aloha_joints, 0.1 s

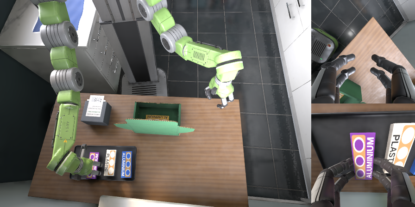R joints -2 48 3 43 146 105 63, 699 -177 869, 13 -1 -99, 7 100 0, 42, tips 19 -28 146, 18 30 146, -18 29 146, -18 -28 146. L joints 34 -18 70 71 118 150 -61, 426 431 969, 12 8 -99, 81 56 14, 38, tips 18 27 147, 18 -27 147, -18 -27 147, -18 27 147. Torso joints 738. Base. Camera 705 198 1717, -35 -6 -94, 5 100 -8
[0.594, -0.321, 1.219, 1.231, 2.054, 2.625, -1.072, 0.30, 0.018, 0.027, 0.147, 0.018, -0.027, 0.147, -0.018, -0.027, 0.147, -0.018, 0.027, 0.147, -0.039, 0.840, 0.052, 0.751, 2.547, 1.832, 1.101, 0.33, 0.019, -0.028, 0.146, 0.018, 0.030, 0.146, -0.018, 0.029, 0.146, -0.018, -0.028, 0.146, 0.738, 0.000, 0.000, 0.000]

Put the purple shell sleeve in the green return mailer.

[0.595, -0.323, 1.220, 1.232, 2.054, 2.625, -1.073, 0.30, 0.018, 0.027, 0.146, 0.018, -0.027, 0.147, -0.018, -0.027, 0.147, -0.018, 0.027, 0.147, -0.042, 0.737, 0.173, 0.870, 2.452, 2.029, 0.959, 0.22, 0.019, -0.015, 0.143, 0.018, 0.012, 0.141, -0.018, 0.009, 0.141, -0.018, -0.009, 0.140, 0.738, 0.000, 0.000, 0.000]
